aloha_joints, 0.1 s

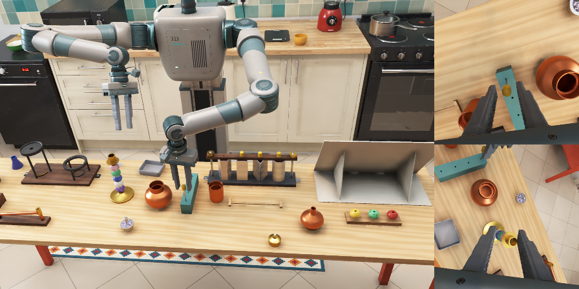R joints 111 48 -106 137 -106 77 34, 533 -198 319, 42 4 -91, 77 -54 33, 39. L joints 79 16 -91 83 -101 85 58, 645 30 126, 0 1 -100, -17 -99 0, 36. Torso joints 746. Base. Camera 1675 326 1049, -81 -12 -57, -11 99 -6
[1.373, 0.280, -1.587, 1.446, -1.756, 1.481, 1.009, 0.28, 1.937, 0.837, -1.854, 2.387, -1.855, 1.339, 0.588, 0.31, 0.746, 0.000, 0.000, 0.000]

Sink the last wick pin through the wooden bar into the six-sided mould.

[1.374, 0.278, -1.586, 1.443, -1.754, 1.482, 1.008, 0.00, 1.937, 0.837, -1.854, 2.387, -1.855, 1.339, 0.588, 0.31, 0.745, 0.000, 0.000, 0.000]
